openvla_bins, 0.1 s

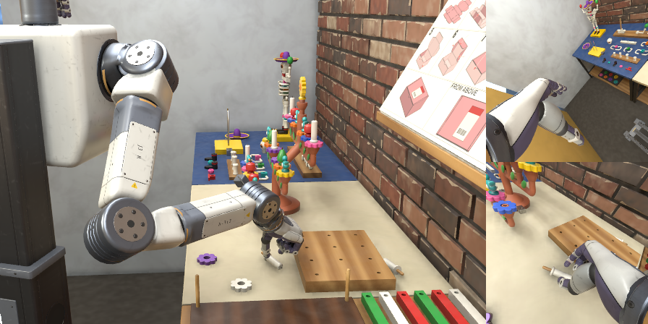R 77 215 1289, -19 79 58, 86 -14 48, 14, tips 15 26 124, 15 66 125, 6 43 74, -10 40 66, -22 39 60. L -565 -448 1621, 1 96 28, -27 27 -93, 96, tips 15 12 123, 21 -106 124, 4 -106 125, -13 -107 122, -28 -104 102. Base. Camera 601, -1 -96 -28

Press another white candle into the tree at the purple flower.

128 132 130 128 128 128 37 128 128 128 128 128 128 128 128 128 128 128 128 128 128 128 128 128 128 128 128 128 255 128 128 128 128 128 128 128 128 128 128 128 128 128 128 128 128 128 128
